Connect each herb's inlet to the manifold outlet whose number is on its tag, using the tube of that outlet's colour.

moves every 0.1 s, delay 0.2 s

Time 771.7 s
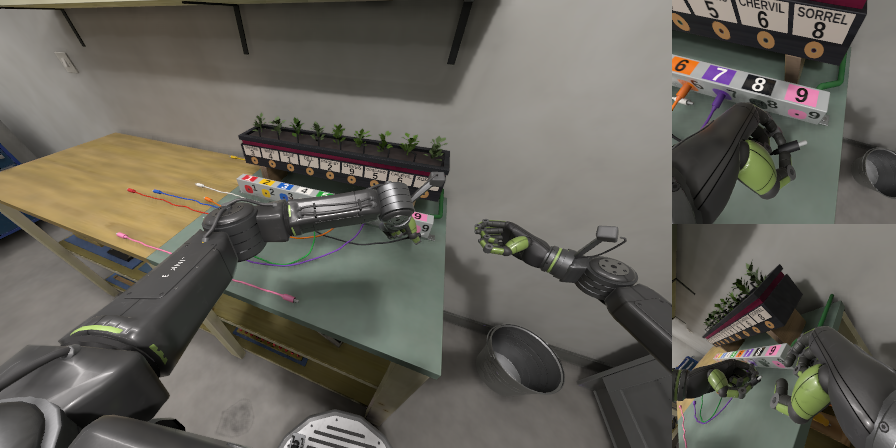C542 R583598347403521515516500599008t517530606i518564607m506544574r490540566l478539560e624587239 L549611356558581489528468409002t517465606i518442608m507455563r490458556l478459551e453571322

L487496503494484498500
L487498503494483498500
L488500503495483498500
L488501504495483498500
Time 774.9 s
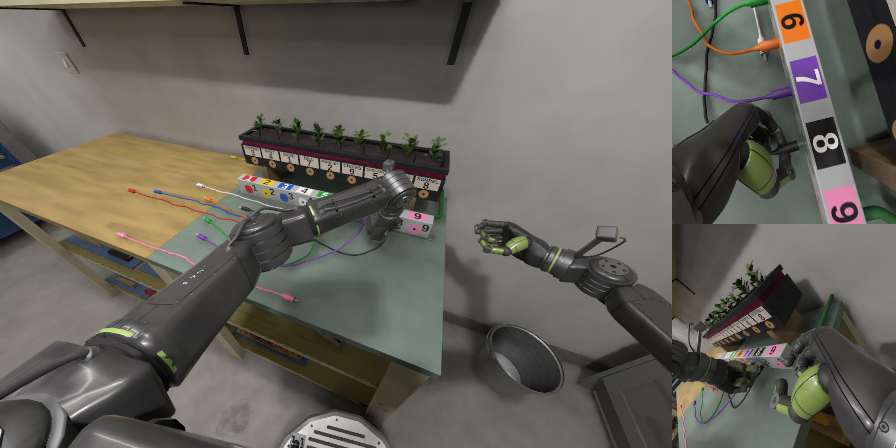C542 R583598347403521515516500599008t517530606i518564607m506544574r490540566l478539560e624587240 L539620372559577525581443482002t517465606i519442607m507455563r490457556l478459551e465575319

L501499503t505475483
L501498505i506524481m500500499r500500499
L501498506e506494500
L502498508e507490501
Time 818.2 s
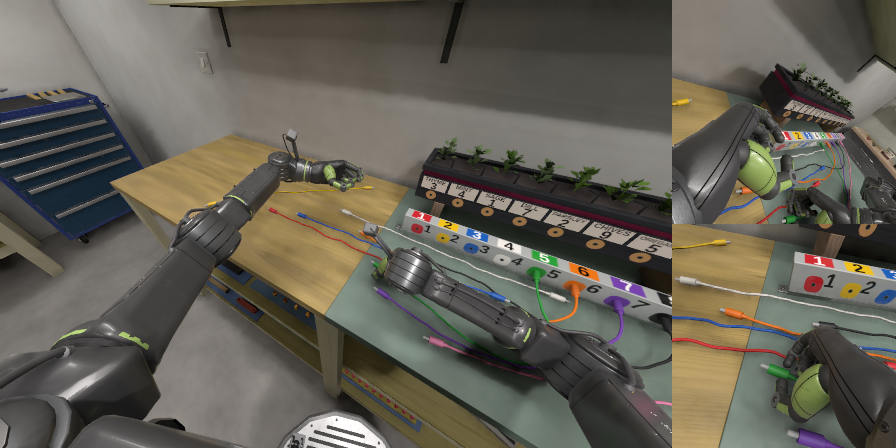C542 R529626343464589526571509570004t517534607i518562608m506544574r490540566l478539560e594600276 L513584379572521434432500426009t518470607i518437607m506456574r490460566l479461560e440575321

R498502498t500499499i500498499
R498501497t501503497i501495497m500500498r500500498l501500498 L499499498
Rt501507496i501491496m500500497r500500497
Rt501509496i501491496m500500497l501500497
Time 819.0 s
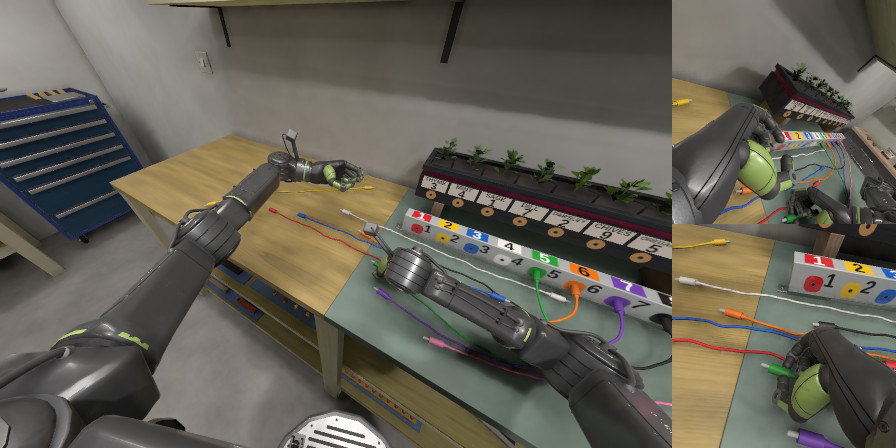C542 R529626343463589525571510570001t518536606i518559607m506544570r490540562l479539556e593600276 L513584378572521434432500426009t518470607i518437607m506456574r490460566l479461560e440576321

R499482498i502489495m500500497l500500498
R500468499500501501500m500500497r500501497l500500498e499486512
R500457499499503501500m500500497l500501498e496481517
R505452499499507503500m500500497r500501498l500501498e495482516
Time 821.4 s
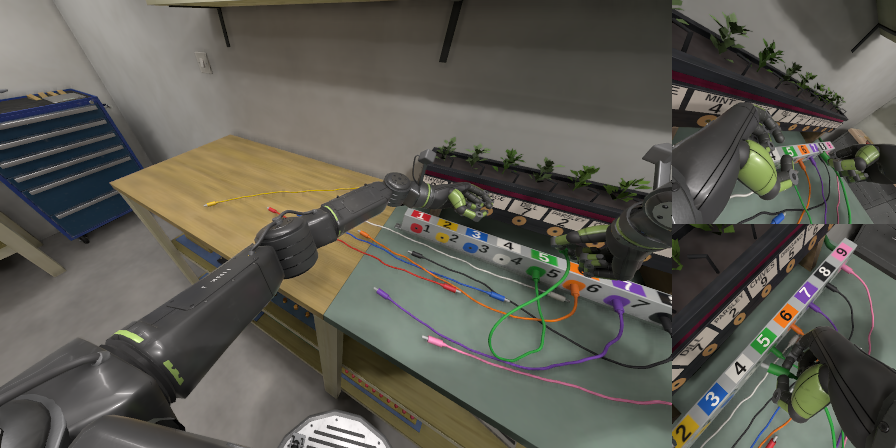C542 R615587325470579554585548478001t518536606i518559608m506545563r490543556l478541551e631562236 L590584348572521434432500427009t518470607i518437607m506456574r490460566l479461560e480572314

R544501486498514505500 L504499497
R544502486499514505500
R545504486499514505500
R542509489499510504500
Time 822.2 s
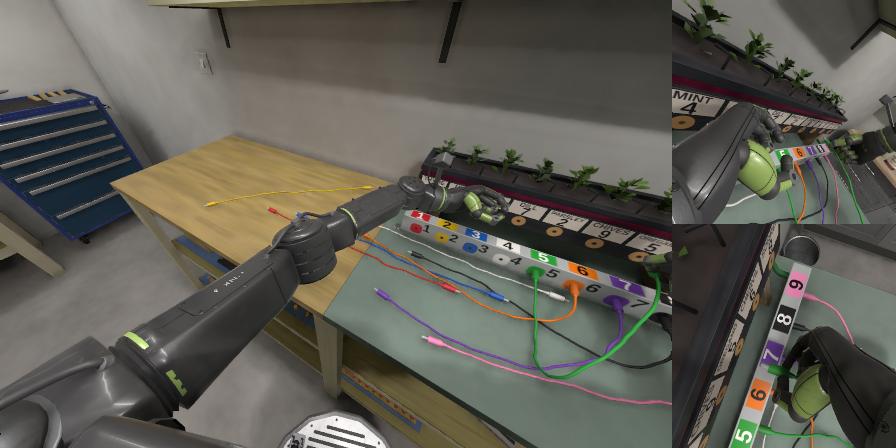C542 R653595316478577559567556452001t518536606i518559608m506545563r490543556l478541551e632560226 L594584347572521434432500426009t518470607i518437607m506456574r490460566l479461560e485572312

R501504501
hold
hold
hold
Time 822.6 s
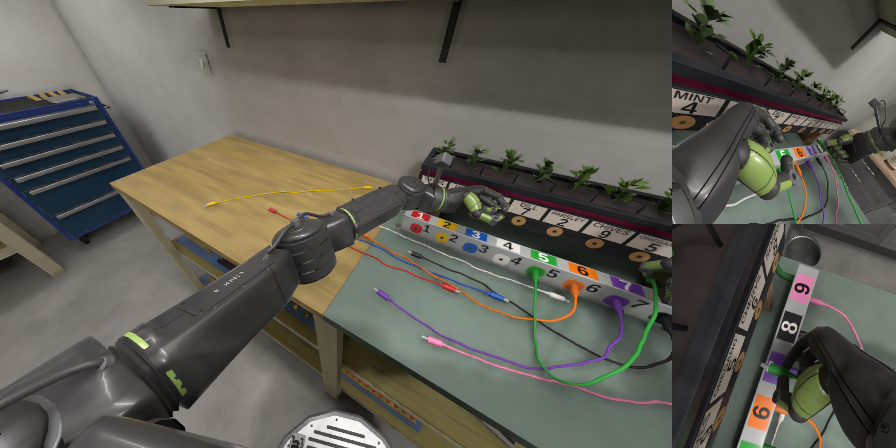C542 R655598317478578559568556452001t518536606i518559608m506545563r490543556l478541551e632561227 L594584347572521434432500426009t518470607i518437607m506456574r490460566l479461560e485572312

hold
L498498498
R497498500 L497498498
hold
L497498499
hold
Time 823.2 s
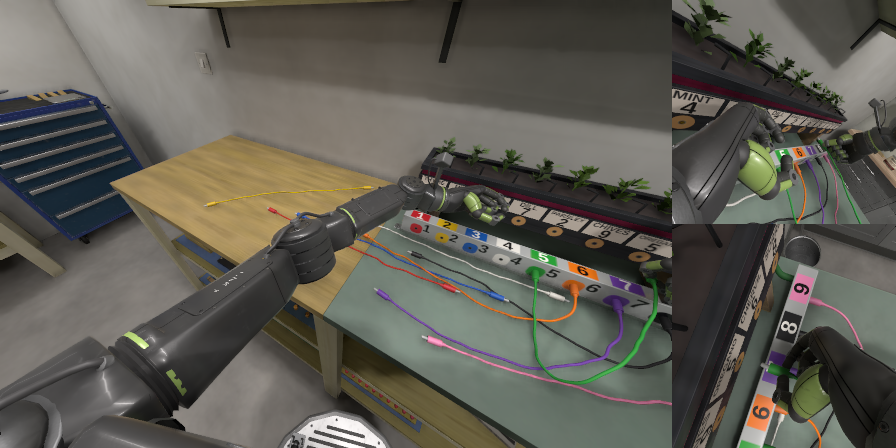C542 R655598317478578559568556452001t518536606i518559608m506545563r490543556l478541551e632561227 L594584347572521434432500426009t518470607i518437607m506456574r490460566l479461560e484572312

hold
R501498506500501500500
R504498513501502500500
R505497514501502500500
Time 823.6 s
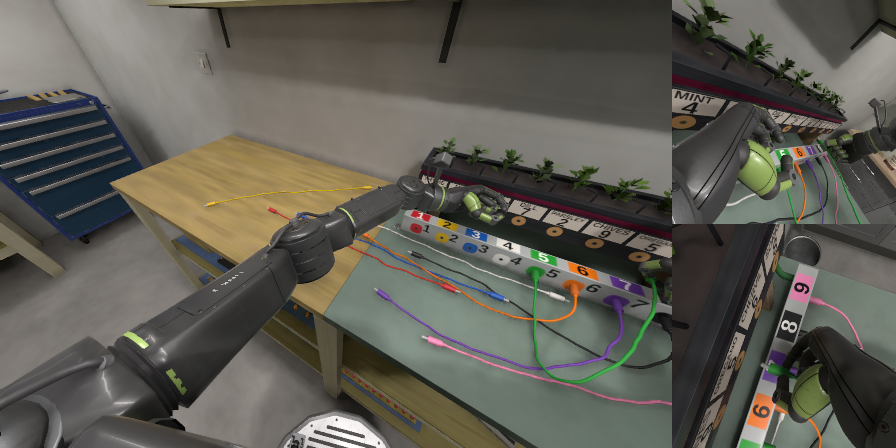C542 R655598319479578559567556452001t518536606i518559608m506545563r490543556l478541551e632562229 L594583347572521434432500426009t518470607i518437607m506456574r490460566l479461560e484572312

R504497511500502499500
R502498507
R501498504
R502498502
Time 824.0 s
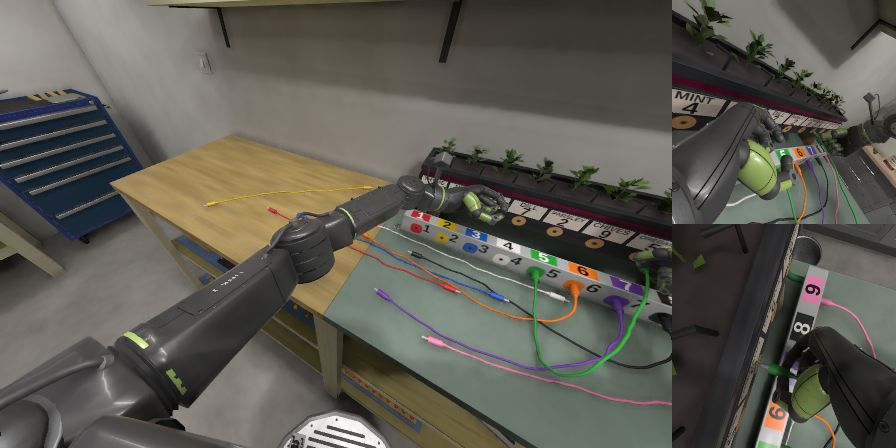C542 R657598324481577560566556450001t518536606i518559608m506545563r490543556l478541551e631563234 L594583347572521434432500426009t518470607i518437607m506456574r490460566l479461560e484572312

R501498502
R500498502
R500499502
hold
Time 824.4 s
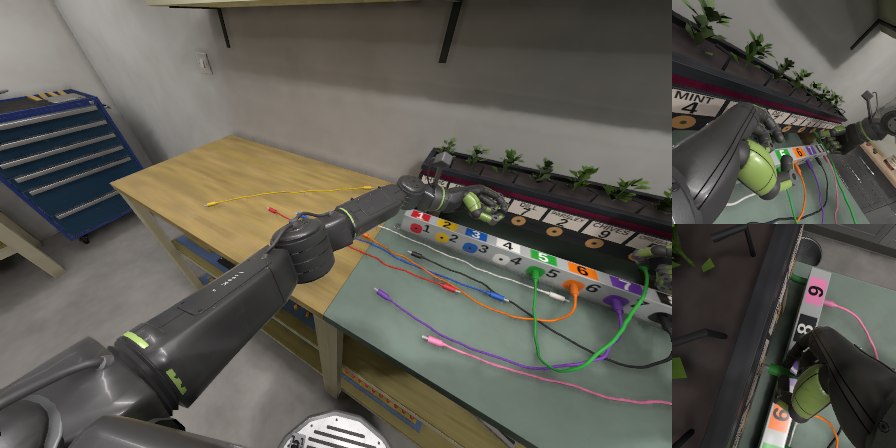C542 R658598325481578560566555450001t517536606i518559608m506545563r490543556l478541551e631564236 L594583347572521434432500426009t518470607i518437607m506456574r490460566l479461560e484572312

hold
Rt503513493i503487492
R499499501501500500500t504521487i505480486m500500501r500499501l500500501
R500498503t505524483i506477483
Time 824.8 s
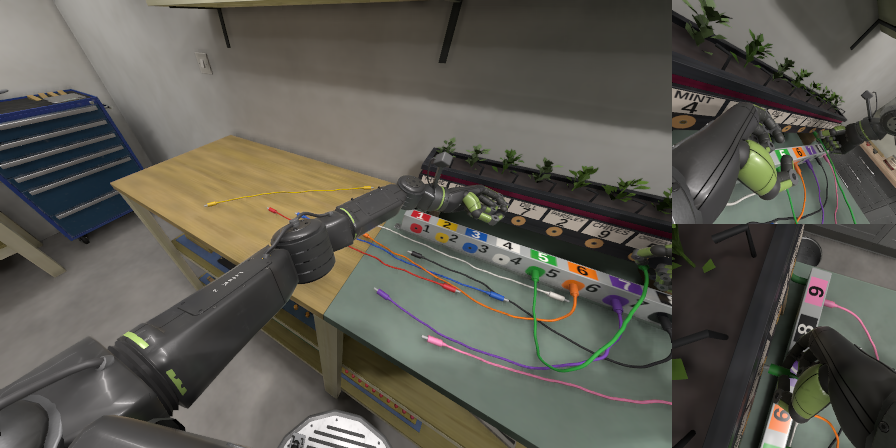C542 R658598325481578560566555450001t517536606i518559608m506545563r490543556l478541551e631564237 L594583347572521434432500426009t518470607i518437607m506456574r490460566l479461560e485572312

R501498505t505525483i506476482
R501498507501500499500m500500499r500501499l500500499
R502498507
R503497508502500499500
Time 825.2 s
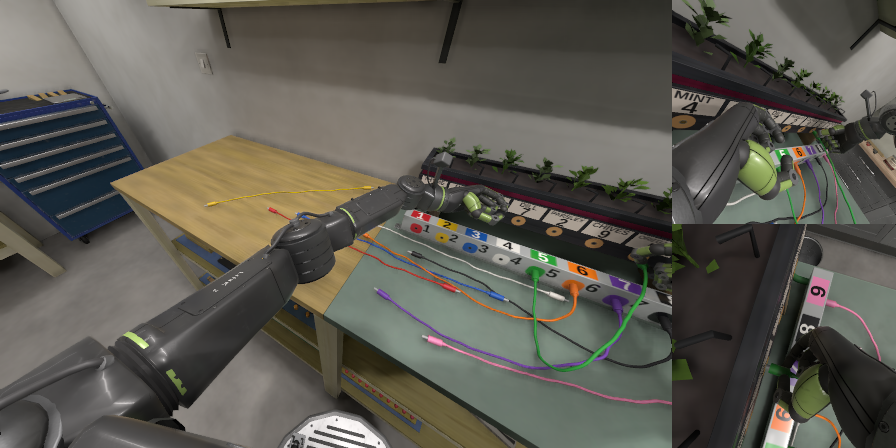C542 R659598326481577561566556450000t517537605i518559608m506545563r490543556l478541551e631564238 L594583347572521434432500426009t518470607i518437607m506456574r490460566l479461560e485572312

R503497510
R503497512
R503497513502499499500
hold
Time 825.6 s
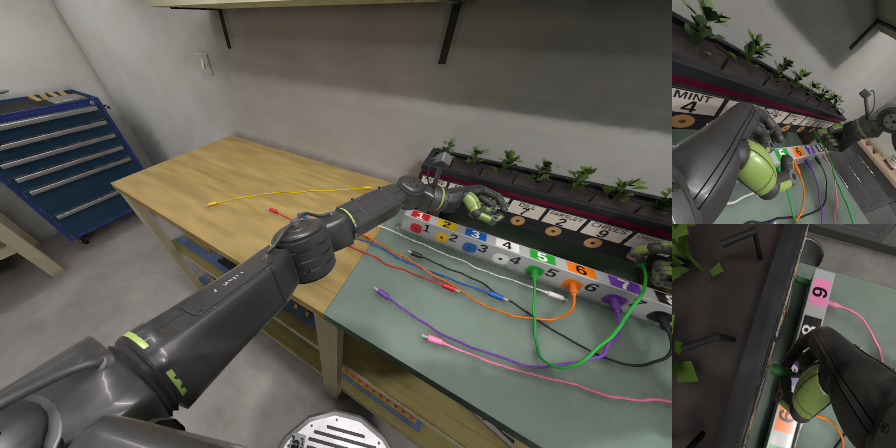C542 R660598329482577561566556450000t515537605i518559608m506545562r490543556l478541551e631565241 L594583347572521434432500426009t518470607i518437607m506456574r490460566l479461560e485572313

hold
R499497503t506521486i505477484
R497498499t503510495i502488494
R496498499t500499500i500500501
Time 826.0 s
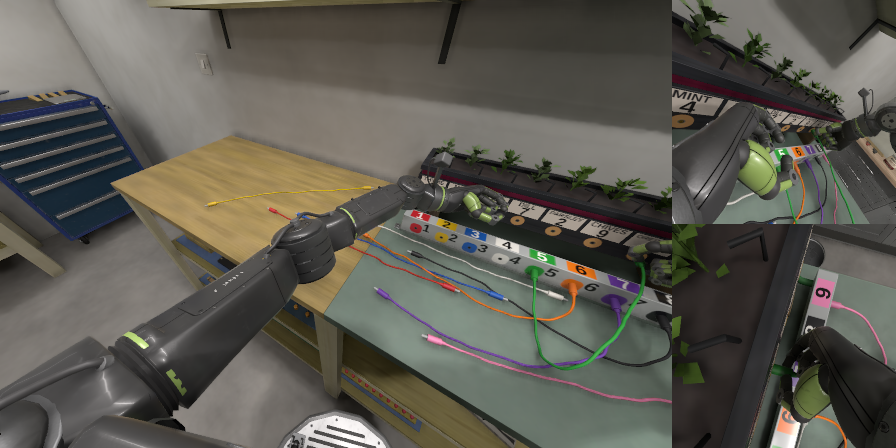C542 R660598329482576562567556451000t514537605i518559608m506545562r490543556l478541551e631565240 L594583347572521434432500426009t518470607i518437607m506456574r490460566l479461560e485572313

Rt499497500i499502500
Rt499495501i499504500
Ri500503499
Rt500498500
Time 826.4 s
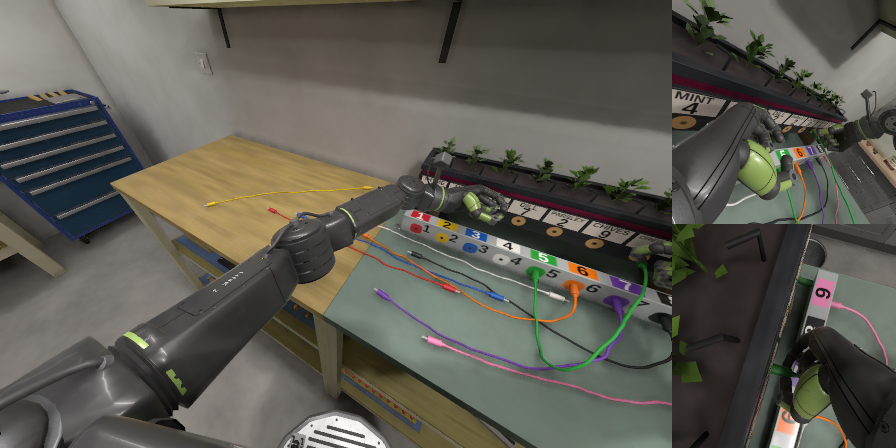C542 R659598327482576562567556451004t514535605i518563609m506545562r490543556l478541551e631564238 L593583347572521434432500426009t518470607i518437607m506456574r490460566l479461560e484572312

R498497498i500501500
R500490491
R501483484
R498480476t501499500m500499502r500499501l500499501
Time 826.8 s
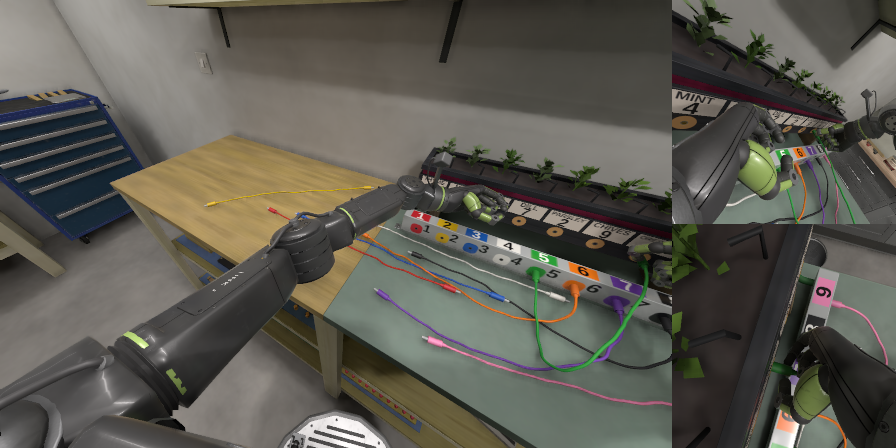C542 R659596326482576562567556451007t514533605i518565608m506545562r490543556l478541551e631564236 L593584347572521434432500426009t518470607i518437607m506456574r490460566l479461560e484572312

R495482472t502498501m500499506r500499502l501497503
R495489480t503498501i500499500r500498506l500499504
Rm500500506r500499504l501499503
Rm500500506r500498506l501500506
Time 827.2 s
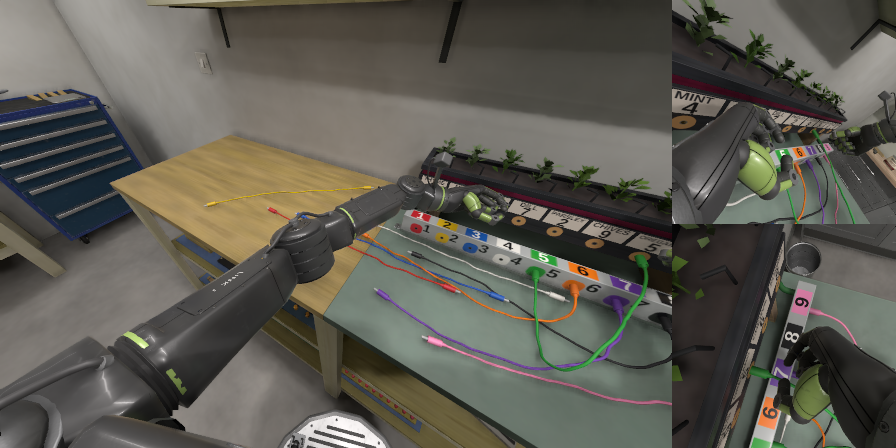C542 R659590317482576563567556451008t516531606i518565608m506544567r490542558l478539553e632560227 L594583347572521434432500426009t518470607i518437607m506456574r490460566l479461560e484572312

Rt501499500r500499505
Rm500500502
Rm500500502
R499497498r500500501l500500501
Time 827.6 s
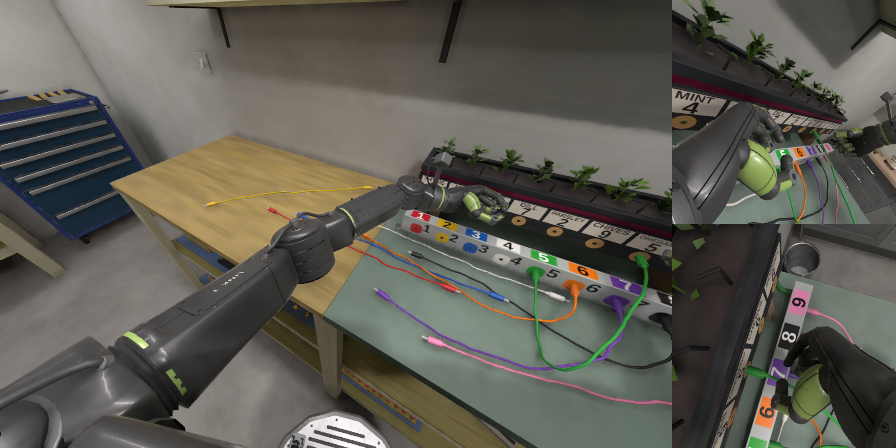C542 R658590317482576562567556451009t517530606i518564608m506544573r490540565l479539559e632560227 L594584347572521434432500426009t518470607i518437607m506456574r490460566l479461560e484572312

hold
R499498499
hold
hold
R492492491 L487498501
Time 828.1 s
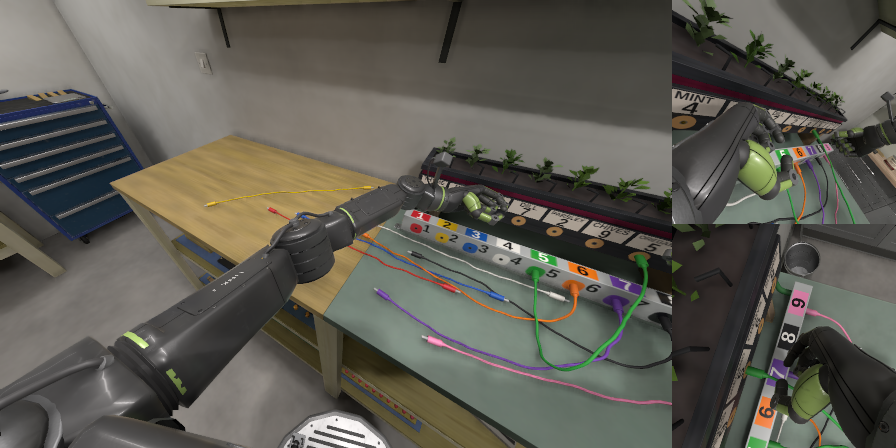C542 R659589317482576562567556452009t517530606i518564608m506544574r490540566l478539560e632560227 L593584347572521434432500426009t518470607i518437607m506456574r490460566l479461560e484572312

R484486486 L474498505
R469486493500500500500 L461498509
R455492506500498500500 L453498511
R451498515500493498500e500502511 L450499514e457504512
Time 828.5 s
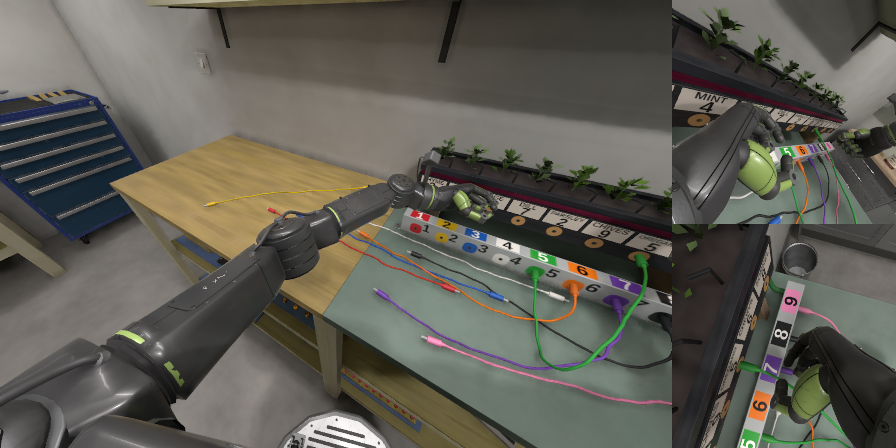C542 R649585314482576562568556452009t517530606i518564608m506544574r490540566l478539560e632558224 L581583350572521434432500426009t518470607i518437607m506456574r490460566l479461560e472575317

R453501519501488496500 L450499514e459502509
R454502520501486495500 L451498513e461502505
R453502520501485494500 L450499512
R454501520501485494500 L450498512
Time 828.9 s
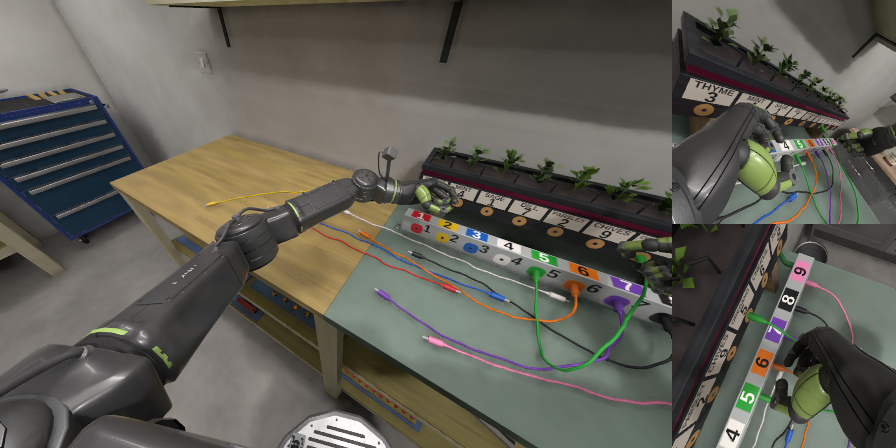C542 R631586321477577560577552463009t517530606i518564608m506544574r490540566l478539560e632560230 L563584356572521434433500426009t518470607i518437607m506456574r490460566l479461560e453577321

R454501520501485495500 L449499513
R454501520501485495500 L449499514
R454501521501485494500 L450499513
R454500521501485494500 L450499513
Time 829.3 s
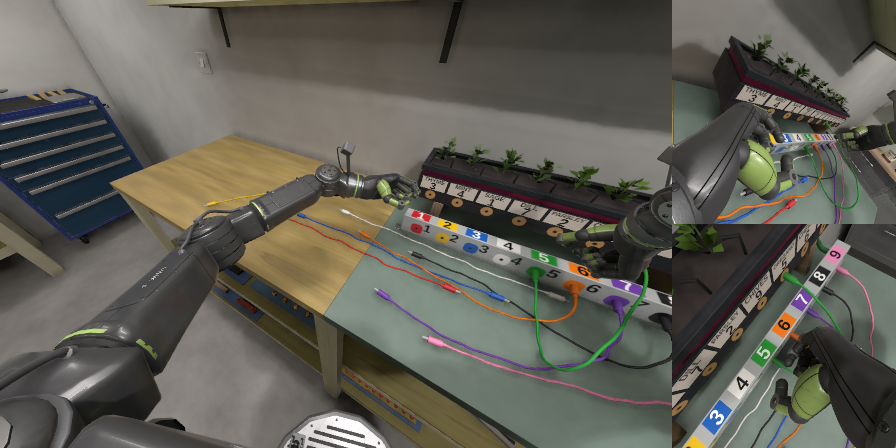C542 R611587330471578555587545482009t517530606i518564608m506544574r490540566l478539560e630564241 L541583362572521434433500426009t518470607i518437607m506456574r490460566l479461560e438578320

R453499520501485494500 L449499513
R453499520501485495500e485503535 L449498514e483503495
R453499521501485495500e484503534 L450499513
R454499521501485494500e481503535 L450500513
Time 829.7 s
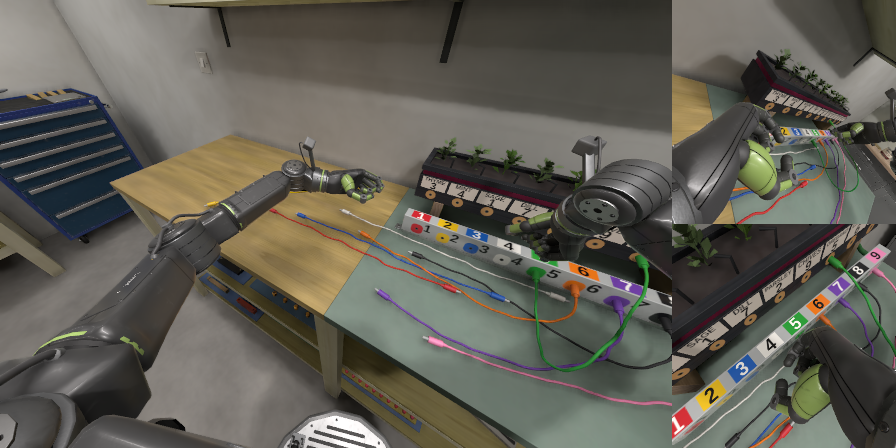C542 R588588340465580548593536506009t517530606i518564608m506544574r490540566l478539560e625567256 L517583368572521434433500426009t518470607i518437607m506456574r490460566l479461560e428579318

R454501521501485494500e479503534 L450499513
R454502521501486494500e477502533 L453498512
R454503520501486495500e476501531 L457499511
R455504520501485495500e475501529 L466498508
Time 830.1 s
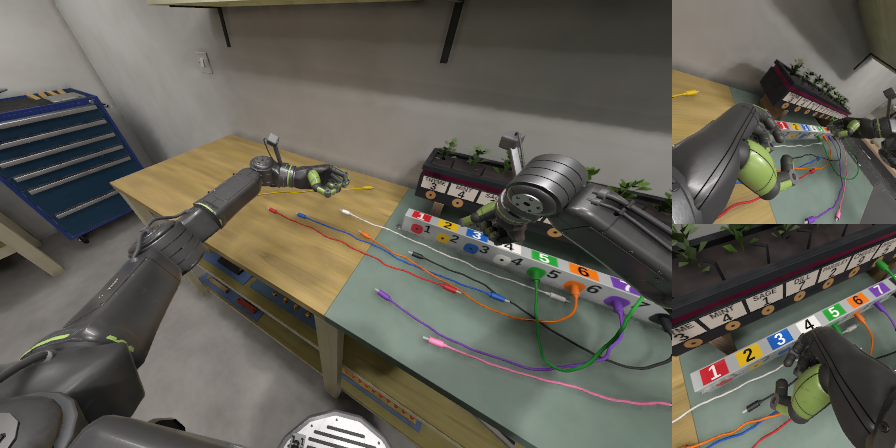C542 R571589348463583542593529525009t517530606i518564608m506544574r490540566l478539560e616568271 L498584373572521434432500426009t518470607i518437607m506456574r490460566l479461560e422578316

R455507520501485494500e473501528 L476498505
R455510520502485494500e473502525 L488498502
R457512519502485495500e473503522
R459515518501486495500e473504520
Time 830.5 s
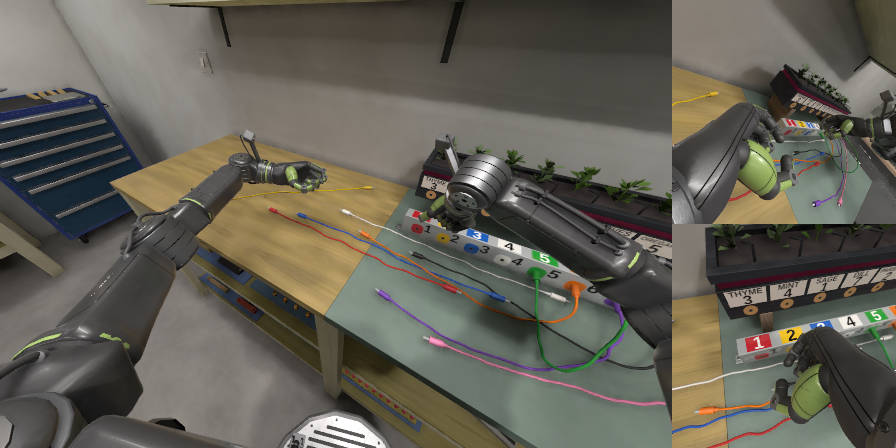C542 R550592357462586534587520546009t517530606i518564608m506544574r490540566l478539560e605568283 L487584377572521434432500426009t518470607i518437607m506456574r490460566l479461560e422575317

R459518518501486495500e471506519
R460522518501486495500e472507516
R463526517501487495500e472507514
R470531513501492497500
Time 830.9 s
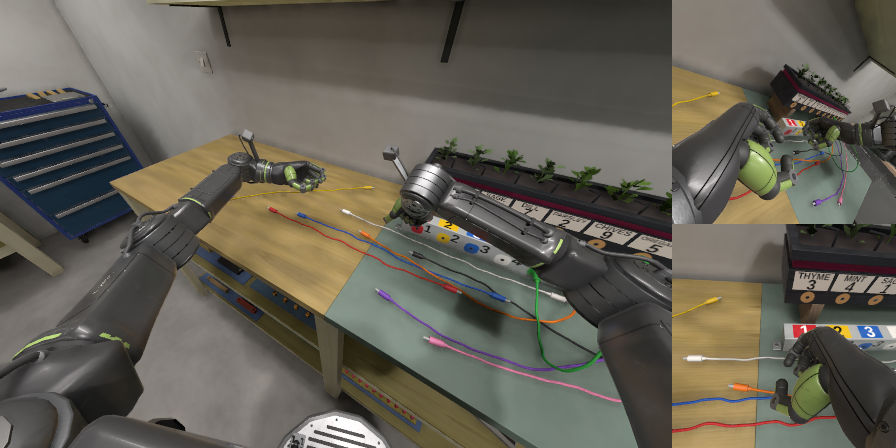C542 R532600365462589527576513564009t517530606i518564608m506544574r490540566l478539560e592570291 L487583376572521434432500426009t518470607i518437607m506456574r490460566l479461560e422575317

R479534509
R490530504
R498523500
R501513498
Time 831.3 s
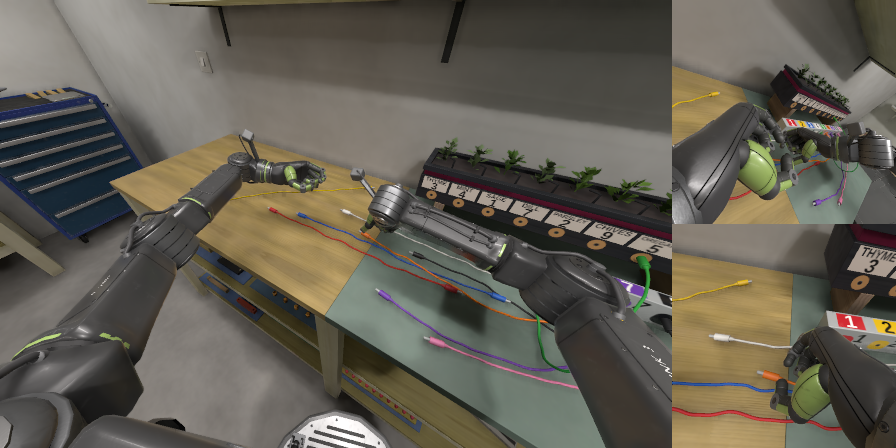C542 R522614370463590524572510569009t517530606i518564608m506544574r490540566l478539560e583576294 L487583376572521434432500426009t518470607i518437607m506456574r490460566l479461560e422575317

hold
hold
hold
hold
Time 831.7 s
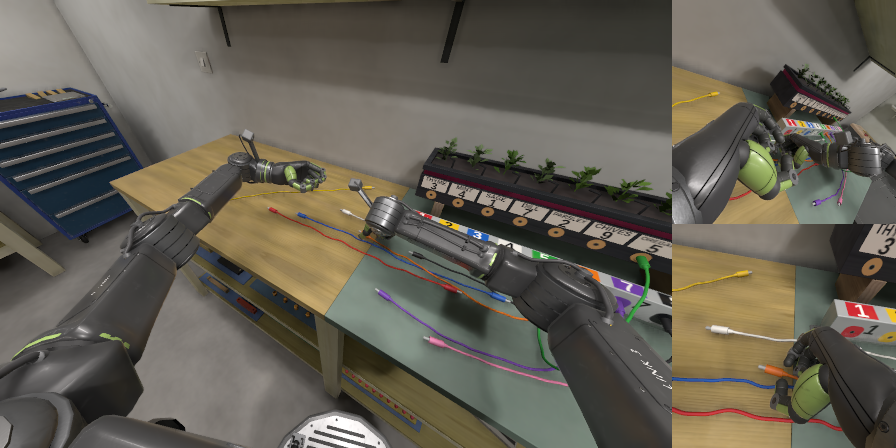C542 R522618370463590525572510569009t517530606i518564608m506544574r490540566l478539560e583578293 L487583377572521434432500426009t518470607i518437607m506456574r490460566l479461560e422575317

hold
R503499499 L503499498
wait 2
R501499499 L501499498
hold
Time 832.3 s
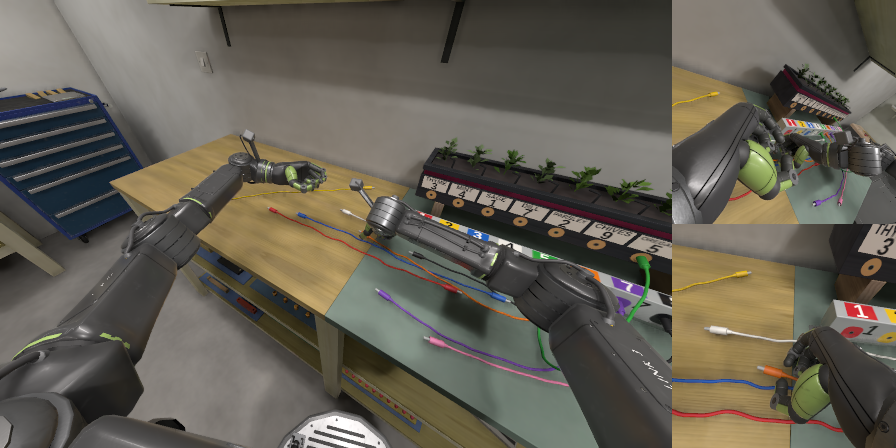C542 R522618370463590525572510569009t517530606i518564608m506544574r490540566l478539560e584578293 L487584376572521434432500426009t518470607i518437607m506456574r490460566l479461560e422575317

hold
R501503503500498500500
R501509507501496500500
R501514507501496500500
R501516504500497500500
R500514501e498504499 L501498498
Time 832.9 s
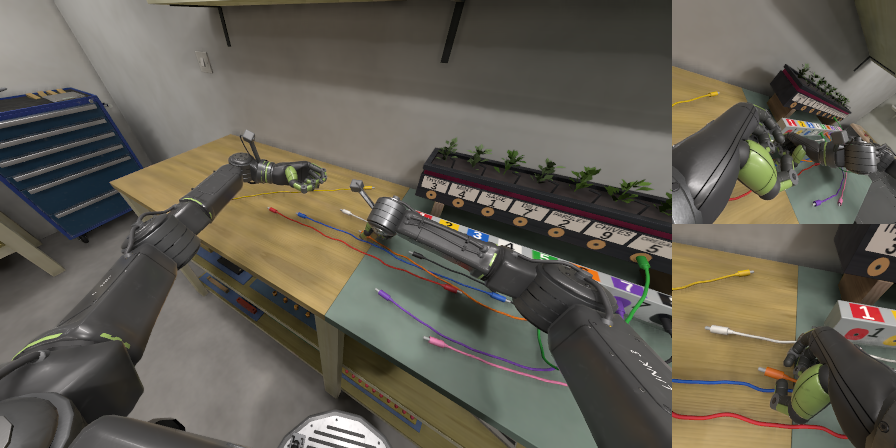C542 R522621372462589524569510571009t517530606i518564608m506544574r490540566l478539560e583580293 L488584377572521434432500426009t518470607i518437607m506456574r490460566l479461560e422575317

R500511499e499503499
R500506498
hold
hold
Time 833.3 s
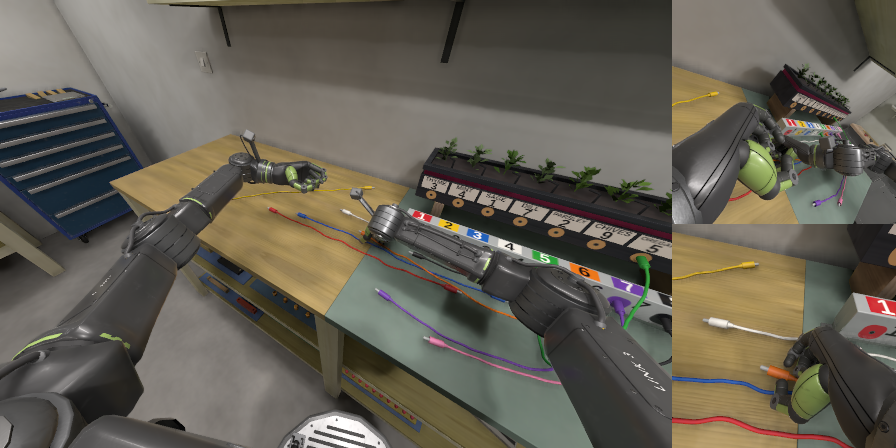C542 R522626374462589524568509573008t517530606i518563607m506544574r490540566l478539560e583581293 L488583377572521434432500426009t518470607i518437607m506456574r490460566l479461560e422575317

R500503498t500502500i500499501
R500502498t500505500i500497501
Ri500496501
Rt500504500
R500500497t500501500i500496501
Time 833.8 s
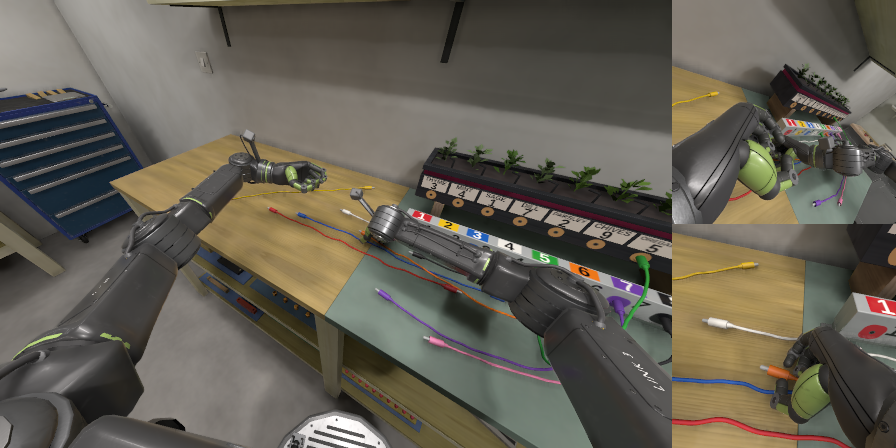C542 R522626373462590524568510573005t518532606i518561607m506544574r490540566l478539560e582581293 L488584377572521434432500426009t518470607i518437607m506456574r490460566l479461560e422575317

R500499497t500500499i500499500
Rt501504497i501495498m500500497r500500498l501500498
Rt501509496i502492496r500500497
Rt501506498i501494498m500500497l501500497
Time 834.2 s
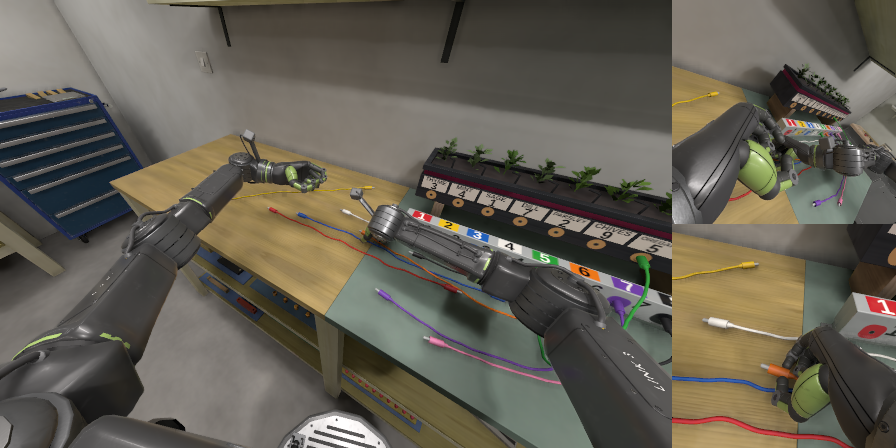C542 R522626373462590523568510573003t517533606i518559607m506544574r490540566l478539560e583581293 L488583377572521434432500426009t518470607i518437607m506456574r490460566l479461560e422575317

Rt500503499i500497499m500500497r500500497l501500497
R501497499t500504499i500496499m500500497r500500497
R501487499t500505498m500500497r500500497l500500498
R501474499i501495498m500500497r500500497l500500498
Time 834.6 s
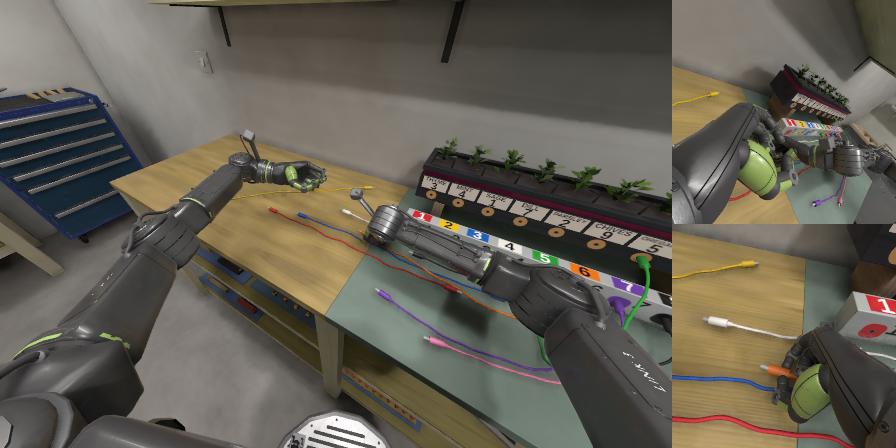C542 R522626373462590523568510573002t518534606i519558607m506544570r490540562l479539556e583581293 L488583376572521434432500426009t518470607i518437607m506456574r490460566l479461560e422575317

R500460499m500500497l500500498
R501452499500502501500m500500497r500501497l500501498e501475507
R503449498500506503500m500500497l500501498
R507449497499510504500
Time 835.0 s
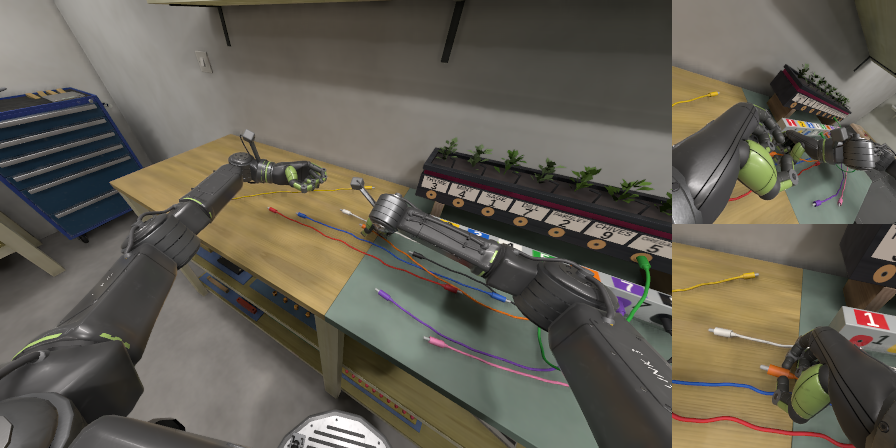C542 R522613373462589523568510572002t517534606i519558608m506544566r491540559l479539554e584574295 L488583376572521434432500426009t518470607i518437607m506456574r490460566l479461560e422575317

R517455492498511504500t501506497i501494497m500501498r499501499l500501499
R528461488499512504500t501507497i501493497l500501499 L503499497
R538473484499512505500t501506497i501494497r499501499e524491490 L513498493
R543482481499512505500t501507497i501493497r500502499l500501499e530493485 L525498489
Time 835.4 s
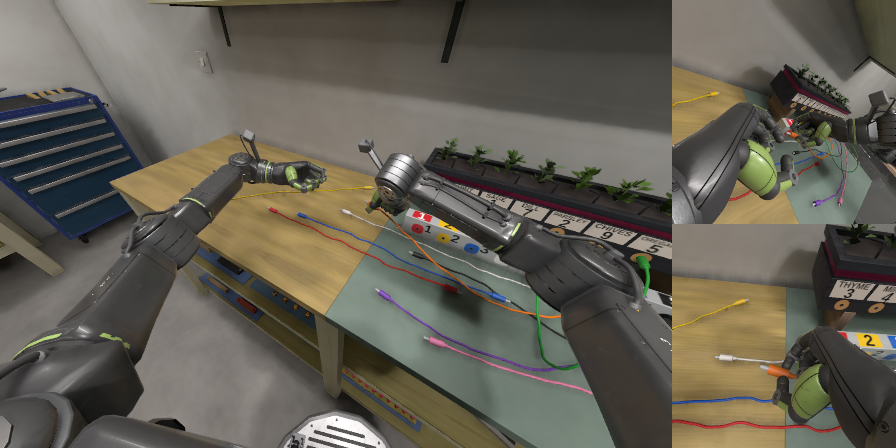C542 R528593371460588527577515562002t517534606i519558608m506544563r490541557l479541552e588566295 L488584376572521434432500426009t518470607i518437607m506456574r490460566l479461560e422575317

R546491480498512505500t501509496i501492496 L538499485
R547496480498512504500t501510495i501491495 L547499481
R547499479498512504500t501509496i501493496 L551499479
R546499478499512504500t501505498i501495498 L551498480
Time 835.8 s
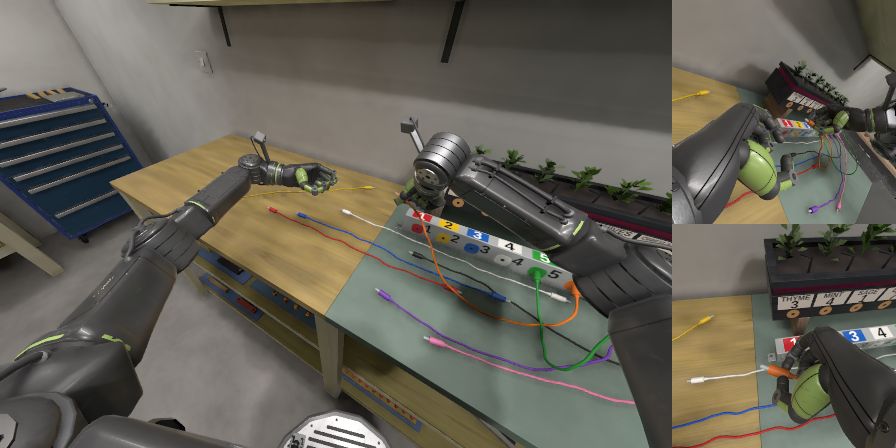C542 R546586363460585533586523546002t518535606i518558608m506545563r490543556l478542551e601565287 L500584372572521434432500427009t518470607i518437607m506456574r490460566l479461560e422579316

R546500477499512505500 L551499480e516504503
R546500477498511505500i501495497 L550498480e518501504
R546499477498511504500 L550498480e522502504
R545499477499512504500 L551499480e525502504
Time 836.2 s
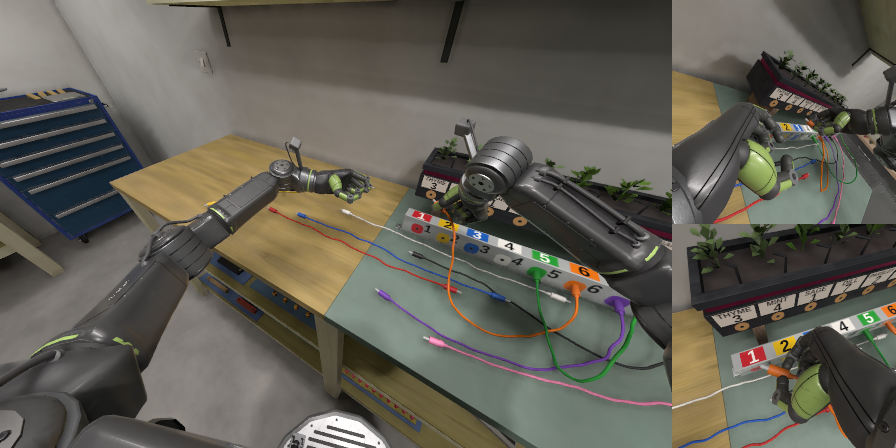C542 R567586355460583539591529529002t518534606i518558608m506545563r490543556l478542551e613567275 L522584364572521433432500427009t518470607i518437607m506456574r490460566l479461560e428581317

R543500477499512504500 L550499480
R543499477499512504500e519495469 L549499480
R544499476498512504500 L549499480
R544498475498512505500 L549498480
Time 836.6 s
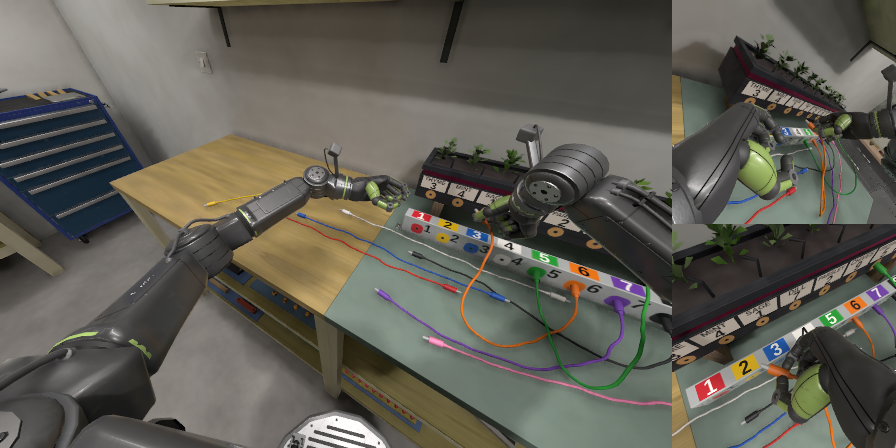C542 R587586345463581545593536512002t518534606i518558608m506545563r490543556l478542551e623566260 L545583356572521433432500427009t518470607i518437607m506456574r490460566l479461560e440582319

R543499475498512505500 L549499480
R543499476499512504500 L549499481e538495498
R542499477499512504500 L549499481e540493496
R542499476498512504500 L548498480e542493493
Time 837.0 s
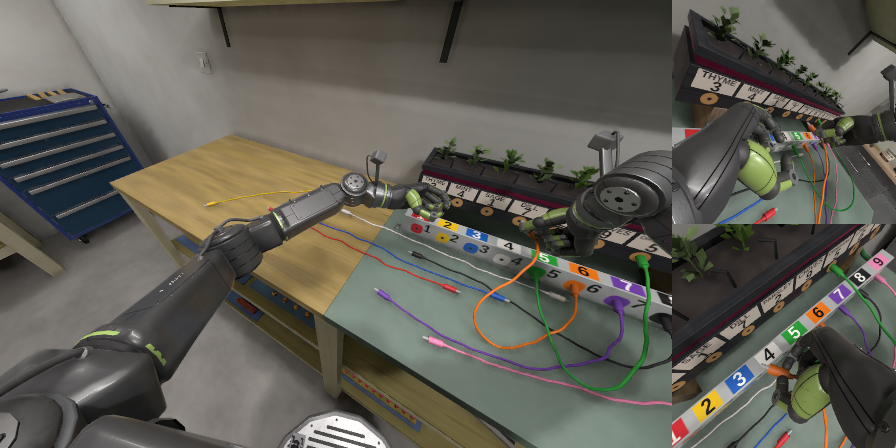C542 R607587335465580549590543494002t518534606i518558608m506545563r490543556l478542551e629564245 L567584347572521433432500427009t518470607i518437607m506456574r490460566l479461560e456581319

R543499475498512504500 L547498480e542488492
R543499476499512504500 L543499482e540485491
R543499476499512504500 L534499486e535489490
R543499476499512504500 L523498490e526494490
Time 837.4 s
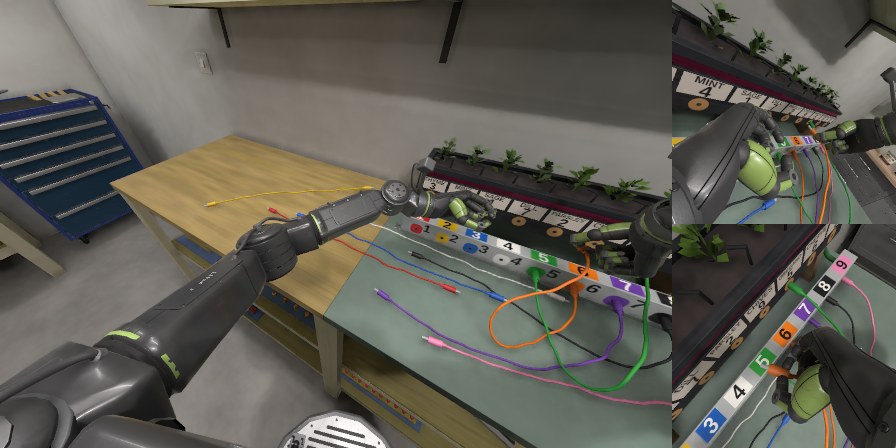C542 R626587325470579554584548477002t518534606i518558608m506545563r490543556l478542551e632561232 L589584339572521433432500427009t518470607i518437607m506456574r490460566l479461560e473577316

R543501476499512504500 L510498495e515497494
R543501477499512503500
R544502478499512503500 L498499500
R543505479499510504500
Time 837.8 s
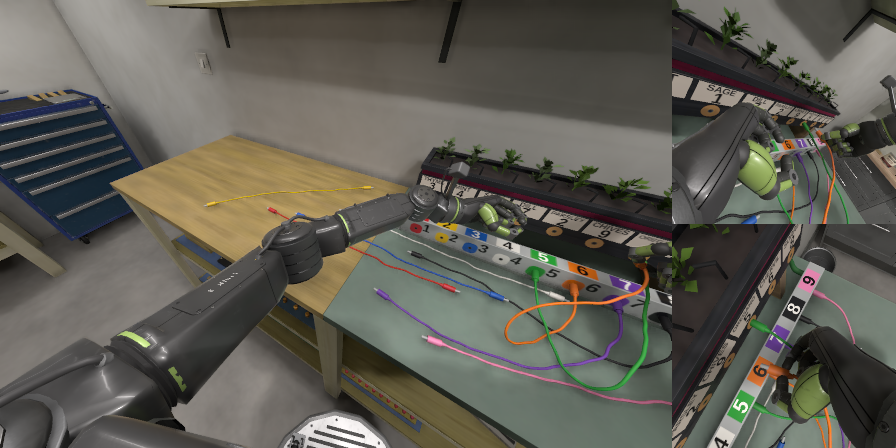C542 R646588316474578558575553462002t518534606i518558608m506545563r490543556l478542551e632558223 L598584336572521434432500427009t518470607i518437607m506456574r490460566l479461560e479575314

R541511482499506502500
R536516488
R524519496t500506497i501494497
R513517501t500507496i501493496
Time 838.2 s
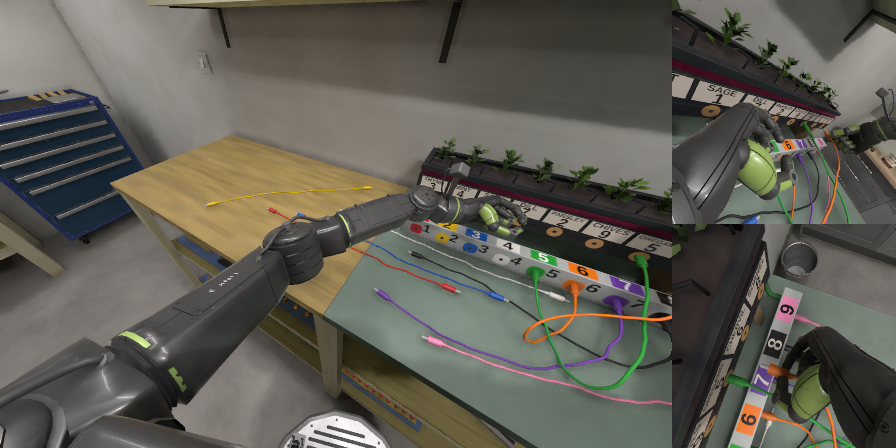C542 R665592308478577559568556452002t518534606i518558608m506545563r490543556l478542551e632557221 L598584336572521434432500426009t518470607i518437607m506456574r490460566l479461560e480575314

R505510502t500506497i501494497
Rt500505498i501495497
hold
hold
